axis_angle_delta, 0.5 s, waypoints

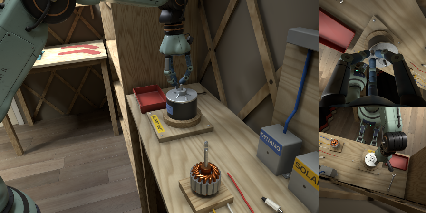R 519 192 139, 0 -9 -100, 12 -99 9, 14, tips 0 -15 147, 13 7 147, -13 7 146. Base. Camera 286 -496 442, 21 85 -48, 96 -27 -6

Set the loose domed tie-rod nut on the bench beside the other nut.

position: 0.0 0.0 -1.0; rotation: 0.00 -0.10 -1.00 35.7; gripper: 1.4; thumb: 0.0 0.1 0.0; index: -0.1 -0.1 0.0; middle: 0.1 -0.1 0.0
